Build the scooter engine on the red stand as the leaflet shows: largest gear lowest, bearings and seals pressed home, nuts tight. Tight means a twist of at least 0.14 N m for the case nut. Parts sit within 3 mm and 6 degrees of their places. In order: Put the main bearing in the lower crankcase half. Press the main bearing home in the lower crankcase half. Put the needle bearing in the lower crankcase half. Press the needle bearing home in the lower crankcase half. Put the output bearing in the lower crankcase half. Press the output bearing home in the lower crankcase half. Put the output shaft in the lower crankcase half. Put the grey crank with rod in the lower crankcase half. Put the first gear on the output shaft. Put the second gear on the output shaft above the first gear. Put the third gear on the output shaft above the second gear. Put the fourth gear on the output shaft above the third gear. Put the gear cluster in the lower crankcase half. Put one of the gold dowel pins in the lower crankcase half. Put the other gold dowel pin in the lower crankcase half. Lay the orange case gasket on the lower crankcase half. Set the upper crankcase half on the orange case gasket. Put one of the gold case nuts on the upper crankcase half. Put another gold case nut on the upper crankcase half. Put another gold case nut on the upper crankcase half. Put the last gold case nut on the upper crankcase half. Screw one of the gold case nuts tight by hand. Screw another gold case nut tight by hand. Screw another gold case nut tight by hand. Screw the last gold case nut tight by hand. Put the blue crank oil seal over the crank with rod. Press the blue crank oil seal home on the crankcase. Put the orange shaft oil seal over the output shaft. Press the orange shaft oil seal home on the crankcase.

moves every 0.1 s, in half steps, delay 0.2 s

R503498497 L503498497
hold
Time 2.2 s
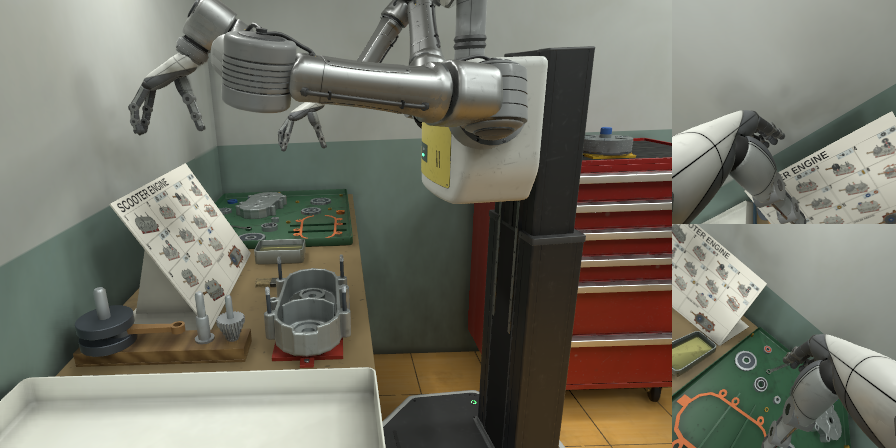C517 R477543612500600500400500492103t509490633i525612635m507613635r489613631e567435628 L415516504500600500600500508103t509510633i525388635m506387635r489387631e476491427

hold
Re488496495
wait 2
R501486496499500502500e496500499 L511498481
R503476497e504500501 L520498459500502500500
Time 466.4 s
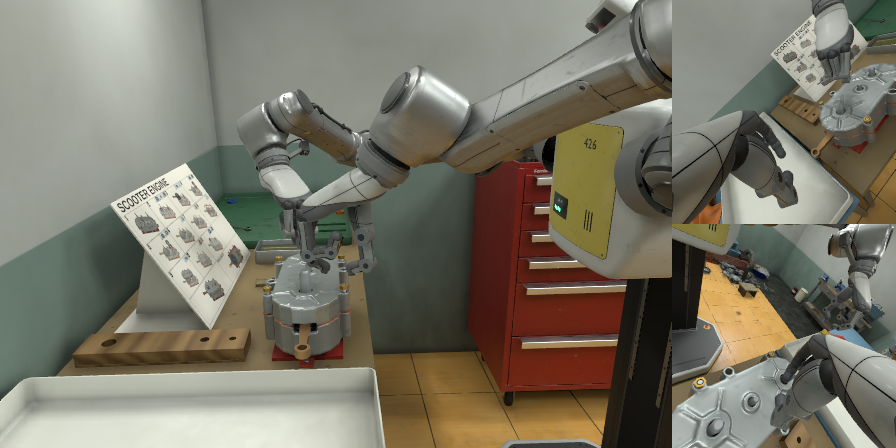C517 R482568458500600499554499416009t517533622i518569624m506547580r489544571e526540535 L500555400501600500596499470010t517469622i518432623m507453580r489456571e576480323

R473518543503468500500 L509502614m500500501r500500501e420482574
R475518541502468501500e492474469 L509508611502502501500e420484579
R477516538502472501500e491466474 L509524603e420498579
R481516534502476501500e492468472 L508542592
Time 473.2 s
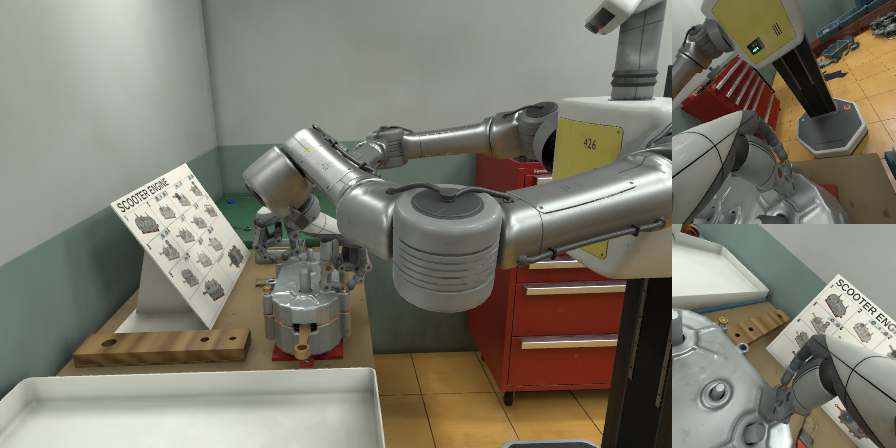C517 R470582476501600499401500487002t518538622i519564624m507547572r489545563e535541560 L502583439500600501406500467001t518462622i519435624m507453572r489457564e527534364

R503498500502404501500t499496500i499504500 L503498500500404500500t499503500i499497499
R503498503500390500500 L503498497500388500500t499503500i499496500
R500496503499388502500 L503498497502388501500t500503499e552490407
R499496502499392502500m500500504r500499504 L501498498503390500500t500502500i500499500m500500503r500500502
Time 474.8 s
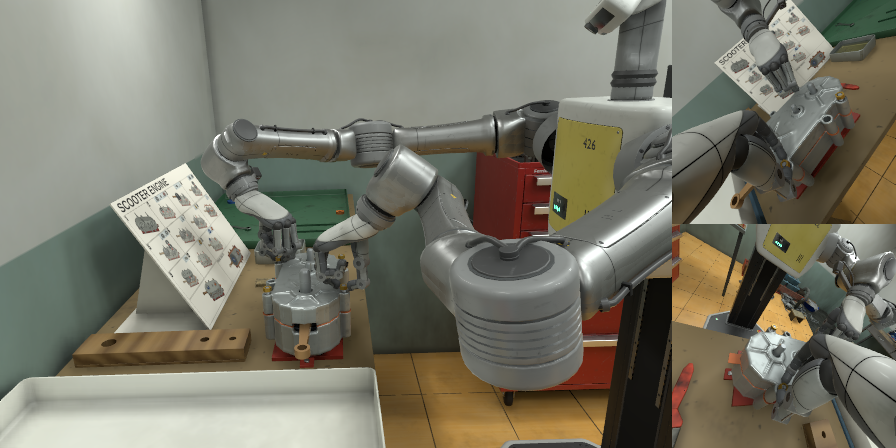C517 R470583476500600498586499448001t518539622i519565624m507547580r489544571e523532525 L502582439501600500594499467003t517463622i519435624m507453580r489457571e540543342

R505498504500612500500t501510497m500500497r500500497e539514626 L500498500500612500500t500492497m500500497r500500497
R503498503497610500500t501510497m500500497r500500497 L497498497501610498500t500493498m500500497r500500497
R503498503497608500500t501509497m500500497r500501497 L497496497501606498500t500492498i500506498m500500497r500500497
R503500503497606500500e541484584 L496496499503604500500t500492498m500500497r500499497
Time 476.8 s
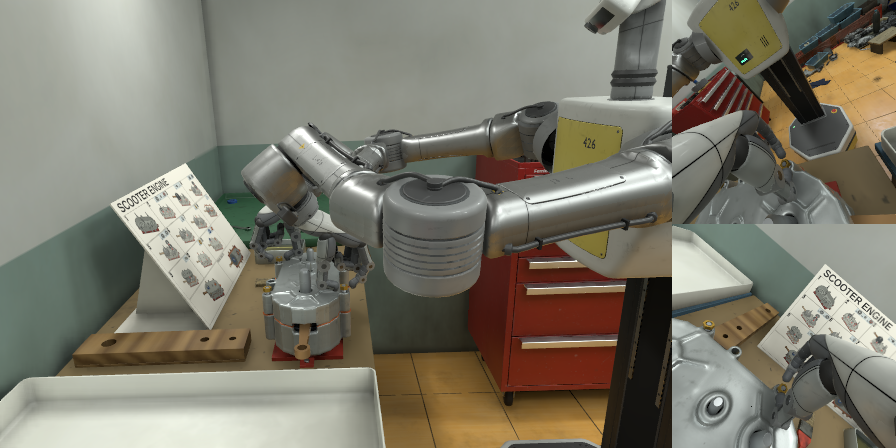C517 R470582476500600500400500490008t517533622i518569623m507546576r489544567e535542559 L502582439500600500405500470007t517466622i518432623m507453572r489456563e527533366

Lr500500503
Lr500500502
Rr500500501 Lt500501500m499500501
hold
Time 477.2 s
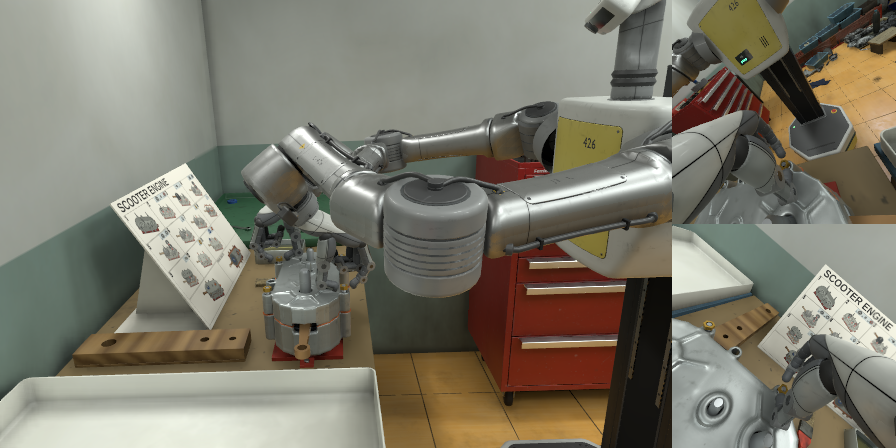C517 R470582476500600500400500490009t517533622i518569624m507547580r489543571e535542559 L502582439500600500405500470008t517467622i518431623m507453579r489457571e527533365

R501498498500476500500 L503500500500476500500
R503500500500430500500 L503500500500432503500e523500443
R503498500500398500500 L503498500500398503500
R502496501499388502500 L503498497502388501500
R500494500499390502500 L503498497503388500500e551486411
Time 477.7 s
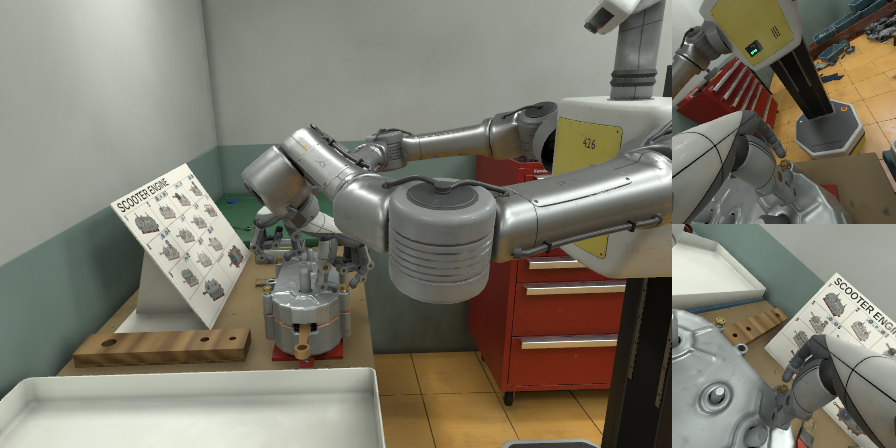C517 R470583476501600500408501460009t517533622i518569624m507547580r489543572e538539565 L502583439499600499418499442009t517467622i518431623m506454580r489457571e531533355

R499496502499394502500 L501500498503392500500
R500494500498394499500 L501498498502394501500
R501496498498394499500 L503498500503394503500
R503494497497392500500t500501500i500498500 L504498501503394503500t500499500i500501500
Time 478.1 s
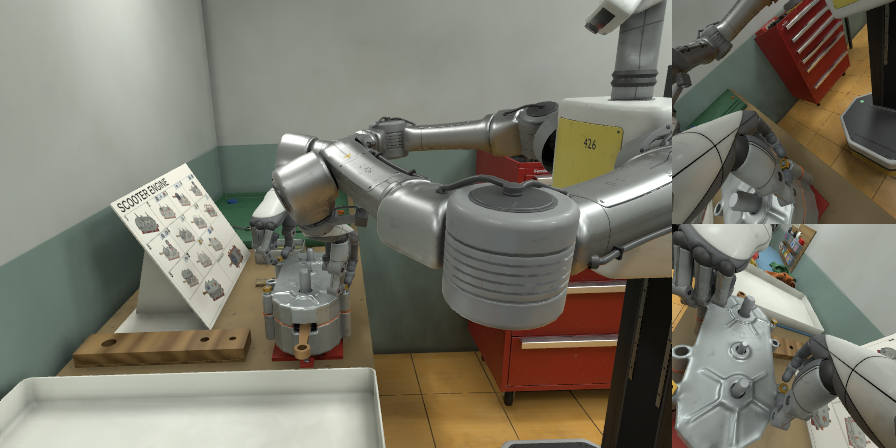C517 R470583476500600501463501407009t517533622i518569624m507547580r489543572e536534563 L502583439500600498484498401009t517467622i518431623m506454580r489457571e541529339

R504496498498392499500t500504500i500495500 L506498502503394503500t500496501i500504501e517550483
R503496497501390498500i500495500 L506498502503392503500
R503498497501386498500t501504500i500499500 L504498501502386504500t501495500i501505500
R504498498501388498500t501504500 L502498501502390504500t501494500i501506500
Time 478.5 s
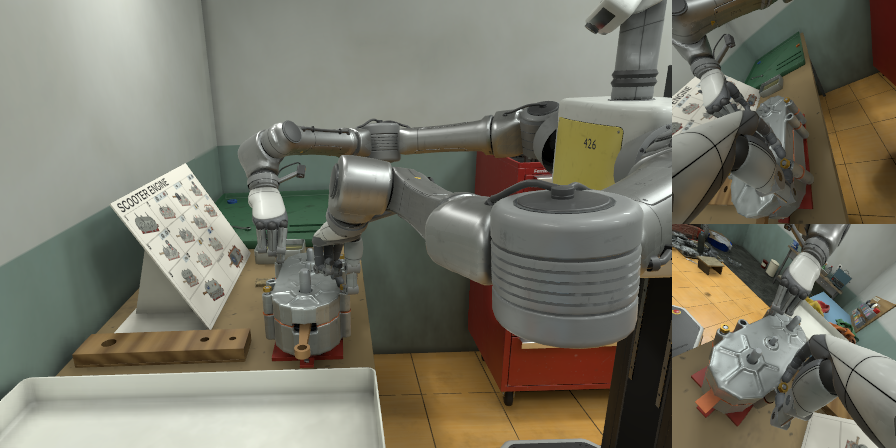C517 R470583476499600500529500404007t517534622i518567624m507547580r489543572e530535550 L502582439501600498548498413007t517466622i518432624m506454580r489457571e545531334

R506496500501426498500t501504500 L502498504502426504500t501494500i500501499
R507496498503474500500t501504500 L505498504500474503500t500498499i500503498
R507498501503534500500t500502499i500497499r500500499e504504532 L505500504499534502500t501493497i501506497m500499498r500500498
R506498500503584500500t500505498i501493497m500500498r500500498 L503500503497584500500t501490496i502510496m501500496r500500497
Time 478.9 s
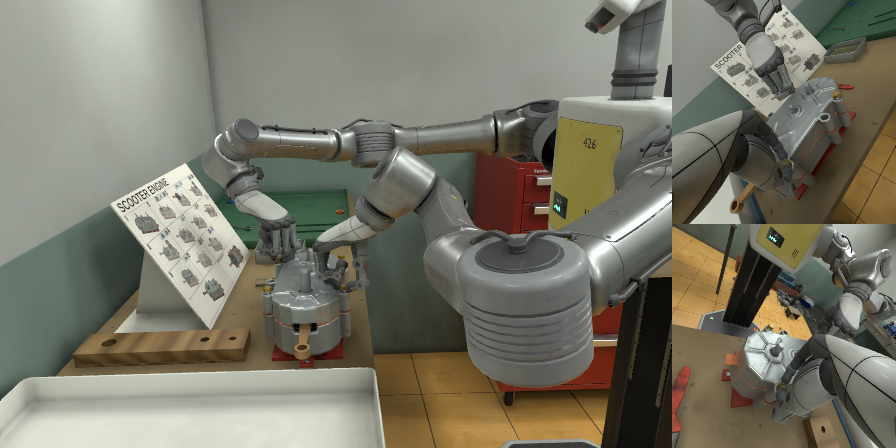C517 R470582476500600499584499446002t518538622i518566624m507547580r489543572e523532525 L502582439500600501594500465002t517463623i519435625m506454580r489457571e540542341

R506498502500608500500t501510496i502491496m500500496r500500497e530520627 L502498501499608502500t500491497i501509496r500500497
R506498502497612500500t501510497i502492497r500500497 L500496500500612500500t501492497i501508496m500500497r500500497
R504498501497610500500t501509497m500500497r500500497e542504611 L498496499501610498500t500494497m500500497r500500497
R504498501499608502500t501509497m500500497r500500497 L497494497501606498500t500492497i501508497m500500497r500500497
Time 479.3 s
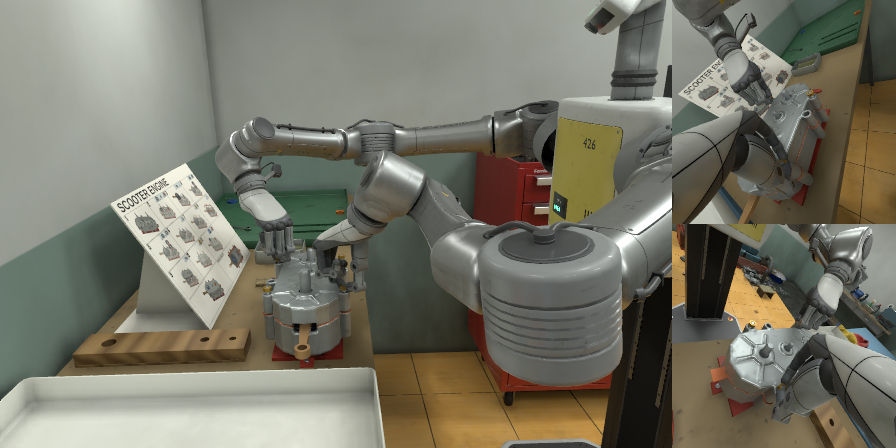C517 R470583476500600501551501414000t518540622i519562622m507547577r489543570e527534541 L503583439500600499568499426000t518458621i520440622m507453576r489457568e544537335

R504498501499608502500t501509497m500500497r500500497 L497494497503606500500t500492497i501507497m500500497r500499497
R503498500496606502500t501509497m500500497r500501497 L497494500503606500500t500492498m500500497r500499497
R505498497496606502500t501509496i501492496m500500497r500501497e522526532 L499494502501608498500t500492497m500500497r500499497
R505500497497610503500 L497496503500612497500t500492497m500500497
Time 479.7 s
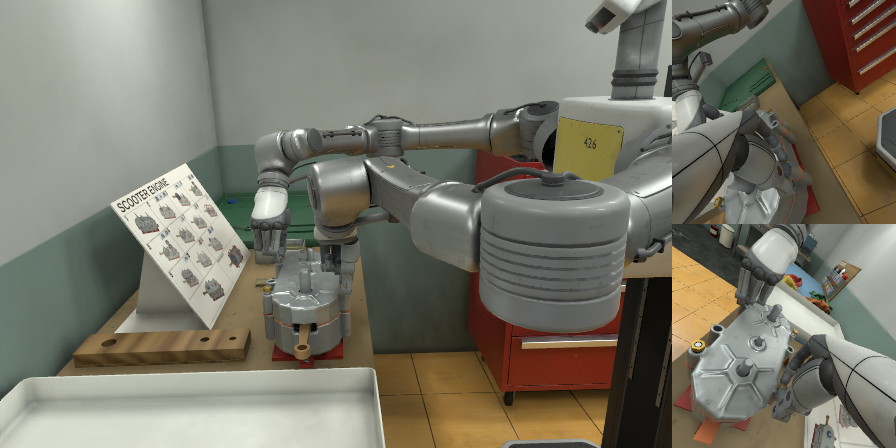C517 R470582476501600502467502406000t518540622i520563623m507547573r489543565e537532564 L503583439499600499487499401000t518458621i519439623m507453572r489456564e540529340

R504502495499616502500t500505498i500495498 L497496503498616499500t500495498i501505498m500500499
R503502497500616503500t500501500i500499500m500500501r500500501 L499496504498618499500t500499500i500501500m500500502r500500501
R503500497500596503500t500500501i500501500m500500502 L500496506498596499500t500500499i500499500
R501500498500552503500t500499500 L500496506498552499500t500500499
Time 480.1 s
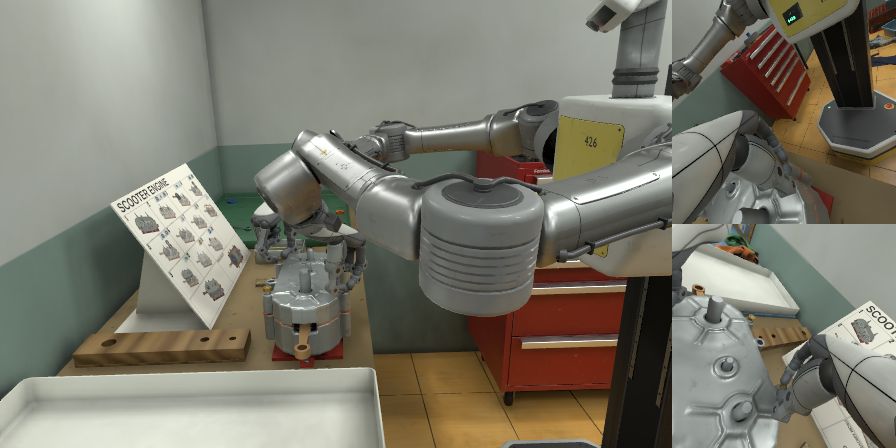C517 R470582476502600500409502458000t518539622i519563623m507547570r489544563e537539562 L503583438499600500420499440000t518459622i519439623m507453569r489455562e529532358

R503500500500496503500i500501500 L503496505498496499500i500500499
R502500501502438501500t500499500i500502500 L505498504497438500500t500500499i500500499e518496455
R502498501500400500500t499496500i500505500 L503498503499400502500t499503500i499496499
R502496501500388500500t499496500i500504500 L502498501500390500500t499505500i499494500m500500504r500501504
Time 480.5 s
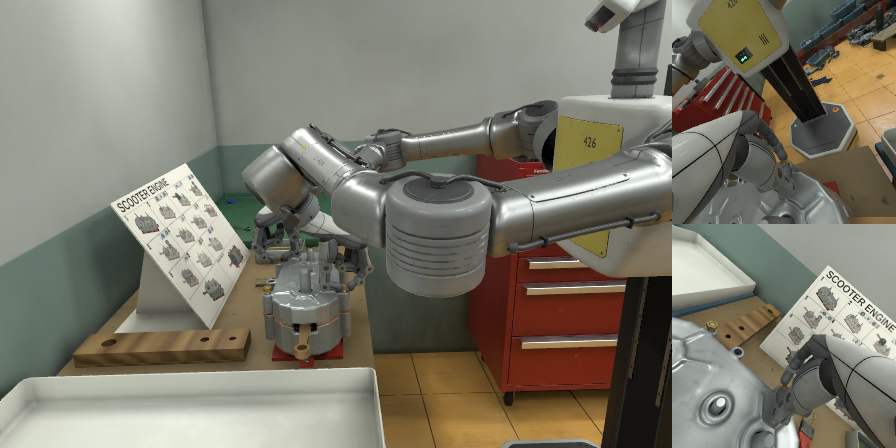C517 R470583475500600500402500479002t517537622i519564623m507547572r489544564e536540562 L503583439500600500409500460001t518462622i519436623m507453571r489455563e529532360

R502496501497390500500t500496500i500502500m500500501r500499502 L501498498503390500500t499505500m500500506r500501506e551488411
R499496502497392500500t500498500i499500500m500500504r500499504 L503498497502392501500i499498501m500500506r500501506
R499494502497394500500i499500500m500500506r500499505 L503498497502394501500t500501500m500500504r500500504
R501494498498396499500m500500505r500500504 L503500500503398503500i500501500m500500503r500500503
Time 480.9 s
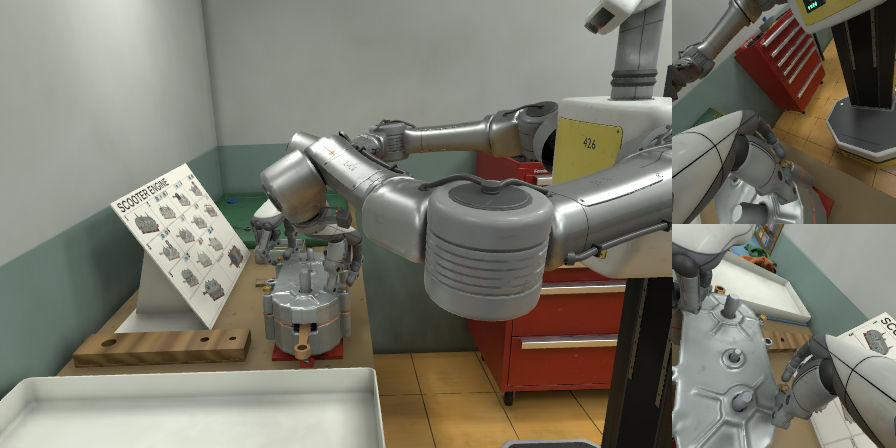C517 R470583476501600501445501416008t517533622i519568623m507547573r489544565e537534565 L502583439500600499464499407009t517467622i518431623m507453576r489456567e538528342

R503494497498398499500t500501500m500500504r500500504 L504500501503400503500
R503496497498394499500t501504500i500496501 L504498501503398503500t501497501i501504500
R503496497498390499500t501505500 L504498501503392503500i501505500e504578501
R503496497501388498500t501505500i500495500 L503500500503388503500t501496500i501505500
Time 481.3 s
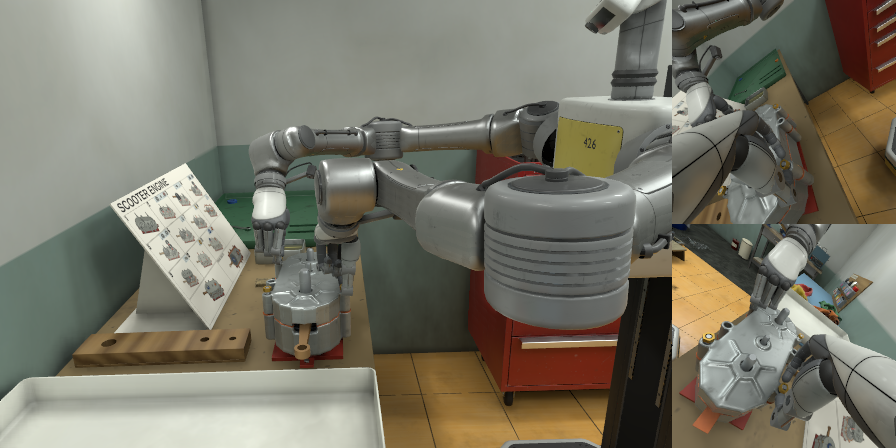C517 R470583476500600501516501401008t517533622i519568623m507546580r489543571e530535551 L503583439500600499536498407009t517468622i518431624m507453580r489456571e545528334

R504496498501386498500t501505500i500500499 L500500500500386503500t501495500i500505500
R507496498501416498500t501505500 L500496503500418503500t501495500i499500500
Rt500502499i501496499r500500499 Lt501495500
R506498500503524500500t500506497i501492497m500500497r500500497e501498514 L503498500497524503500t500497499i501504498
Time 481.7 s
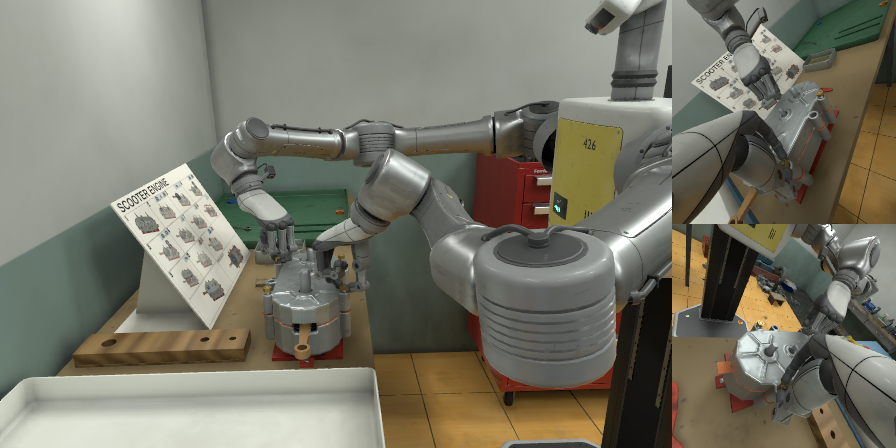C517 R470583476499600500576500435001t518538622i519564624m507547580r489543572e524533531 L503583439501600500588499452002t517463622i519435624m507453580r489456571e542540339

R504498501502576501500t501509496i502489496 L503498500497576500500t500494497i501509496m500500497r500500497
R503498503500606500500t501510496i501492496m500500496r500500497 L502498501497604500500t500491496i502512495
R503496503497612500500t501510497m500500497r500500497e537518625 L502498501500612500500t500492497m500500496r500500497
R504496501497610500500t501510497m500500497r500500497 L501498498502610501500t500492497m500500497r500500497
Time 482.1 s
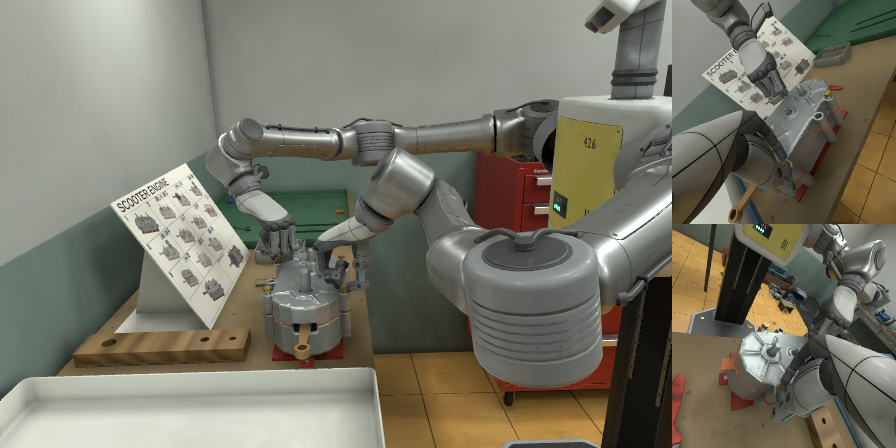C517 R470583476500600501563501422000t518538622i519562623m507547577r489543569e526534540 L503583439500600499577499437000t518461622i518436624m507453578r489456569e544537336

R504496501499608502500t501510497m500500497r500501497 L497496495502608501500t500492497m500500497r500500497
R504500501499608502500e538486581 L495496496501606498500t500492498i501507497m500500497r500500497
R503502500497606503500t501509497m500500497r500501497 L496496499501606498500t500493498m500500497r500499497
R504502498496606502500e526516541 L497496500501608498500t500493497m500500497r500499497
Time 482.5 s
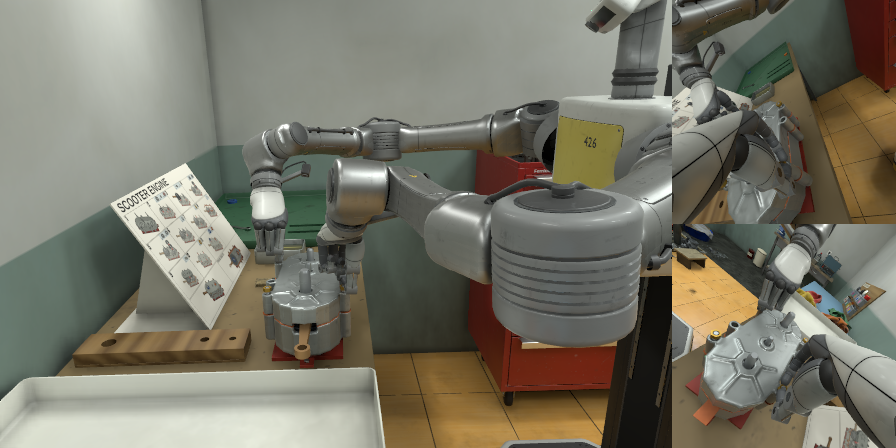C517 R470582476501600502489502401000t518539622i519562623m507547573r489544565e535533561 L503583439499600499510499401000t518460621i519439623m507453574r489456566e542527337

R504502498496610502500t501508497i502491496m500500497r500501497e514548515 L496496502501612498500t500493497m500500497r500499497
R504502498499614502500t500505498i501494498r500500499 L497496503498616499500t500495498i501505498r500500499
R503500497500616503500t500501500i500499500m500500501r500500501 L499496504498618499500t500499500i500501500m500500501r500500501
R503500497500602503500t500499500i500501500 L499496504498604499500t500501500i500499500m500500502
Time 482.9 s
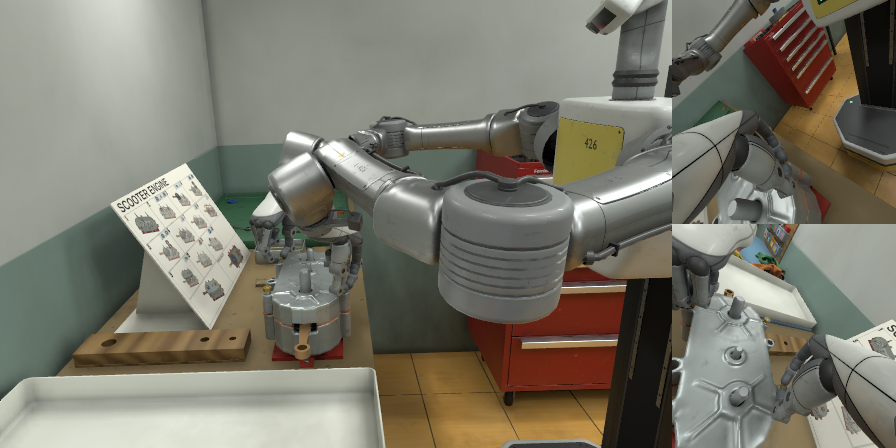C517 R470582476501600501429502429000t518539622i519563623m507547571r489545562e538536566 L503583438499600500446499416000t518460622i519439623m507453571r489455562e535530347

R503500497499562504500 L500496506498562499500m500500502
R503500500t500499500i500501500
R503498500502504501500i500502500 Lt500500499i500500499
R502498501t499497500i499504500 Lt500503500i500497499
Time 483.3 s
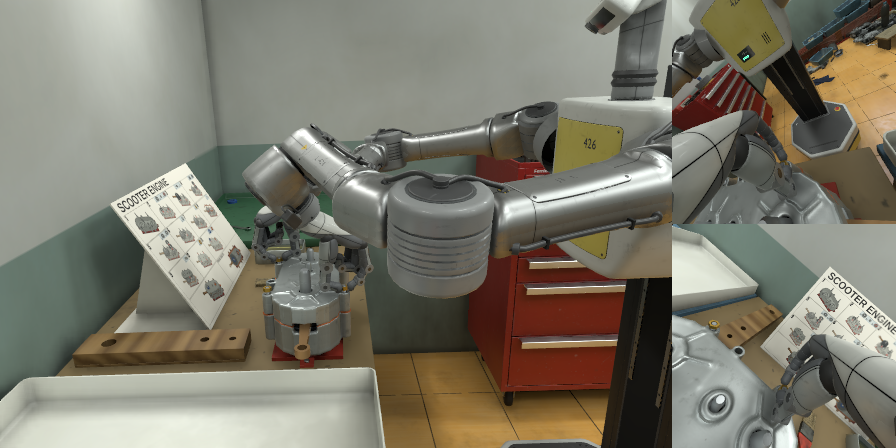C517 R470582475500600499400500490002t518537622i519564623m507547571r489545563e535542559 L502583439500600501405500469001t518462622i519436624m507453572r489455563e527532364

Rt499496500i499504500 Lt499505500i499495500m500500503r500501503
Ri499502500m500500501r500500501 L503498500500502500500t499505500i499495500m500500505r500501506
R503498500m500500504r500499504 Lt499503500m499500506r500501506
Rm500500506r500499506 Lt500500501r500500504
